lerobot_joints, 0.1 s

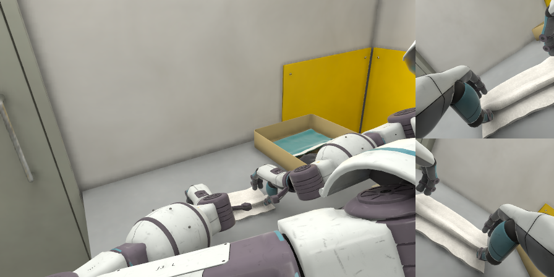R joints 98 32 -97 126 3 -94 98, 655 27 45, 41 1 -91, 91 -2 41, 45, tips 21 25 153, 29 91 154, 6 89 154. L joints 91 69 -90 130 0 -60 89, 677 260 43, 42 0 -91, -91 1 -42, 45, tips 21 -24 153, 29 -91 154, 6 -89 154. Torso joints 406. Base. Camera -85 524 704, 83 -35 -44, -42 -90 -8
{"right_j1.pos": 98.2, "right_j2.pos": 31.9, "right_j3.pos": -97.4, "right_j4.pos": 125.8, "right_j5.pos": 3.3, "right_j6.pos": -93.6, "right_j7.pos": 97.5, "right_grip.pos": 38, "right_thumb_x.pos": 21.4, "right_thumb_y.pos": 24.7, "right_thumb_z.pos": 153.5, "right_index_x.pos": 29.4, "right_index_y.pos": 90.7, "right_index_z.pos": 154.2, "right_middle_x.pos": 5.8, "right_middle_y.pos": 89.1, "right_middle_z.pos": 154.2, "left_j1.pos": 91.5, "left_j2.pos": 69.5, "left_j3.pos": -89.6, "left_j4.pos": 129.6, "left_j5.pos": 0.2, "left_j6.pos": -59.8, "left_j7.pos": 89.2, "left_grip.pos": 38, "left_thumb_x.pos": 21.1, "left_thumb_y.pos": -24.4, "left_thumb_z.pos": 153.1, "left_index_x.pos": 29.5, "left_index_y.pos": -91.1, "left_index_z.pos": 154.2, "left_middle_x.pos": 5.7, "left_middle_y.pos": -89.4, "left_middle_z.pos": 154.2, "t1.pos": 405.9, "forward.pos": 0.0, "left.pos": 0.0, "turn_left.pos": 0.0}

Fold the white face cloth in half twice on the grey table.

{"right_j1.pos": 98.2, "right_j2.pos": 31.9, "right_j3.pos": -97.4, "right_j4.pos": 125.8, "right_j5.pos": 3.3, "right_j6.pos": -93.6, "right_j7.pos": 97.5, "right_grip.pos": 39, "right_thumb_x.pos": 21.7, "right_thumb_y.pos": 24.6, "right_thumb_z.pos": 153.2, "right_index_x.pos": 29.6, "right_index_y.pos": 91.2, "right_index_z.pos": 154.7, "right_middle_x.pos": 5.9, "right_middle_y.pos": 92.2, "right_middle_z.pos": 154.3, "left_j1.pos": 91.5, "left_j2.pos": 69.5, "left_j3.pos": -89.6, "left_j4.pos": 129.6, "left_j5.pos": 0.2, "left_j6.pos": -59.9, "left_j7.pos": 89.2, "left_grip.pos": 38, "left_thumb_x.pos": 21.2, "left_thumb_y.pos": -24.6, "left_thumb_z.pos": 153.1, "left_index_x.pos": 29.3, "left_index_y.pos": -91.1, "left_index_z.pos": 154.3, "left_middle_x.pos": 5.8, "left_middle_y.pos": -91.4, "left_middle_z.pos": 154.2, "t1.pos": 405.9, "forward.pos": 0.0, "left.pos": -0.1, "turn_left.pos": 0.0}
